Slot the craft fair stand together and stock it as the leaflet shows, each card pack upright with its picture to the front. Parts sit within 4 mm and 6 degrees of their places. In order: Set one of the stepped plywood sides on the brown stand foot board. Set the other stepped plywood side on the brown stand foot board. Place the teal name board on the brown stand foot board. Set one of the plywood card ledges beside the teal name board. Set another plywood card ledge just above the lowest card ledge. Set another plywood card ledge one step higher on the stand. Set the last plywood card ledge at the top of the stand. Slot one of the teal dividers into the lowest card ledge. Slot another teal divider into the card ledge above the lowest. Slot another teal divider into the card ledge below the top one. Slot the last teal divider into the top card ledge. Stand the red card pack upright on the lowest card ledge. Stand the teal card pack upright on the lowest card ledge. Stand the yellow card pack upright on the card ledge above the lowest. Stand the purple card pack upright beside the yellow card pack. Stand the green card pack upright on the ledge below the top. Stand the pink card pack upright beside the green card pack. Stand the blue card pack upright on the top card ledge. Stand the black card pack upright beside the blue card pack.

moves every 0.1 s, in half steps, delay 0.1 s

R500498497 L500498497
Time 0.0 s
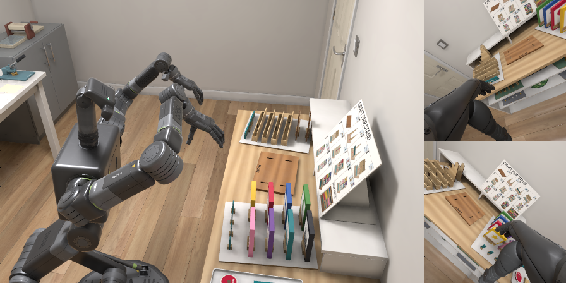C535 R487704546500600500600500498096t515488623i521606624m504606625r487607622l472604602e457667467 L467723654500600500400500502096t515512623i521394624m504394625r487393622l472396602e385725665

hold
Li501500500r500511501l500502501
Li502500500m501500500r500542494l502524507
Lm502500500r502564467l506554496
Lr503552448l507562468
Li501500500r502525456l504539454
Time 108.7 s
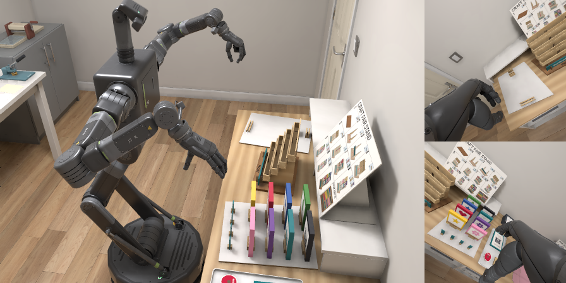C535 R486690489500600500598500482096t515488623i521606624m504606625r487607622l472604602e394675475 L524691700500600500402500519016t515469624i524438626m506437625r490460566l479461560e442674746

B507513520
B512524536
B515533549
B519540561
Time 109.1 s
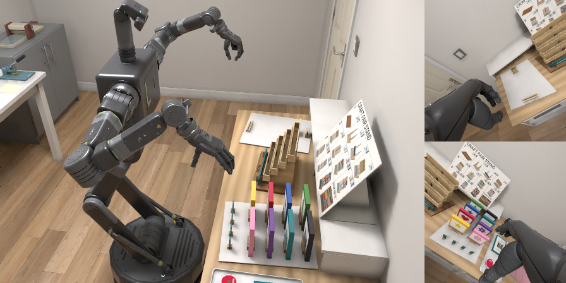C535 R495691496500600501599500488096t515488623i521606624m504606625r487607622l472604602e405675478 L522690709501600500401501513016t515469624i524438626m506437625r490460566l479461560e438674752

B521546570
B522549574
B523551577
B523550575
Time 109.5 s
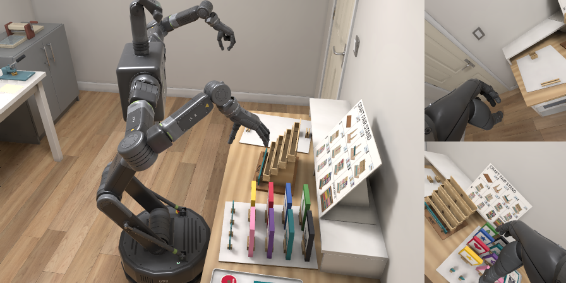C535 R527691532500600500600500507096t515488623i521606624m504606625r487607622l472604602e441675496 L513691746500600500400500494016t515469624i524438626m506437625r490460566l479461560e421674771

B521546570
B518541562
B516534552
B512524537
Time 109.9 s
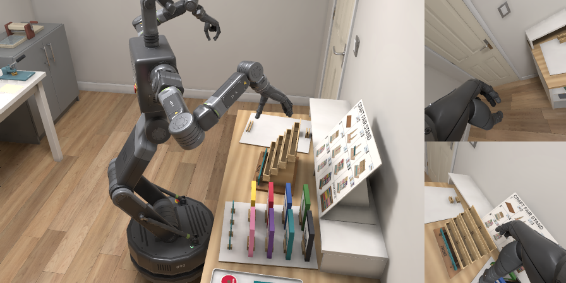C535 R553690575500600500596500527096t515488623i521606624m504606625r487607622l472604602e475675522 L495691782500600500403500474016t515469624i524438626m506437625r490460566l479461560e400674787

B507515523
hold
hold
hold
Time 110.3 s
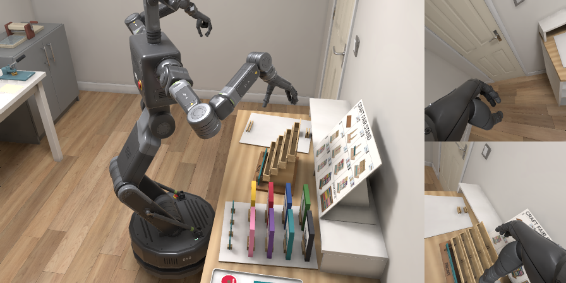C535 R560690592500600500594501534096t515488623i521606624m504606625r487607622l472604602e487676533 L486691794500600499406500467016t515469624i524438626m506437625r490460566l479461560e392674792

hold
hold
hold
hold
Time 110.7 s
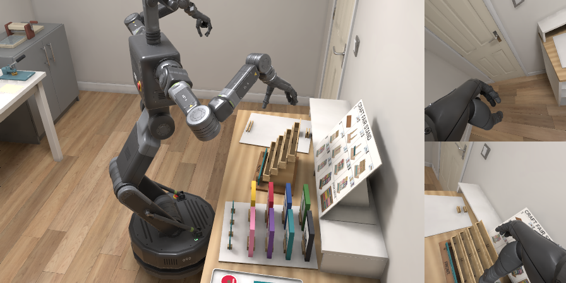C535 R559690590500600500594500534096t515488623i521606624m504606625r487607622l472604602e486675533 L486690792501600500406501467016t515469624i524438626m506437625r490460566l479461560e392674791

hold
hold
hold
Rm500497500
